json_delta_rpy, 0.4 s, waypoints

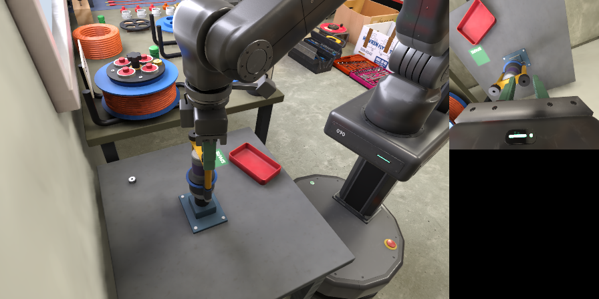R 607 -113 911, 0 0 -100, 52 86 0, 36. Base. Camera 818 179 1265, -47 -55 -69, -78 62 4

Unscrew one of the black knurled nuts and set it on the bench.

{"arm": {"position": {"x": 0.0, "y": -0.1, "z": -2.3}, "rotation": {"roll": 0.0, "pitch": 0.1, "yaw": -51.6}}, "base": {"forward": 0.1, "left": 0.0, "turn_left": 0.0}}
